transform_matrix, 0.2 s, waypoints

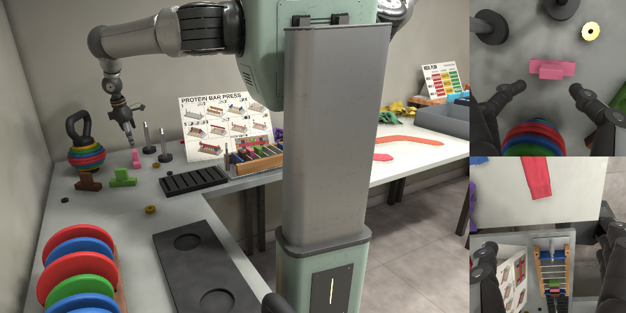R 476 -330 262, 1 0 -100, -99 -16 -1, 126, tips 0 -75 145, 23 74 147, 0 74 147, -23 74 147. L 625 484 125, 9 -13 -99, -99 -8 -8, 55, tips 0 37 145, 23 -101 130, 0 -35 147, -23 -102 130. Base. Camera -686 367 548, 89 -23 -39, -26 -96 -4
right matrix: 0.159 -0.987 0.009 0.476 -0.987 -0.159 0.001 -0.330 0.000 -0.009 -1.000 0.262; gripper: 0.126; thumb: 0.000 -0.075 0.145; index: 0.023 0.074 0.147; middle: 0.000 0.074 0.147; ring: -0.023 0.074 0.147
left matrix: 0.074 -0.994 0.086 0.625 -0.988 -0.085 -0.129 0.484 0.136 -0.075 -0.988 0.125; gripper: 0.055; thumb: 0.000 0.037 0.145; index: 0.023 -0.101 0.130; middle: 0.000 -0.035 0.147; ring: -0.023 -0.102 0.130
base: 0.000 0.000 0.000

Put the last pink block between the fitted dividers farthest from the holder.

right matrix: 0.159 -0.987 0.009 0.475 -0.987 -0.159 0.003 -0.330 -0.001 -0.009 -1.000 0.262
left matrix: 0.088 -0.992 0.093 0.626 -0.987 -0.099 -0.125 0.486 0.133 -0.081 -0.988 0.114; index: 0.023 -0.103 0.129
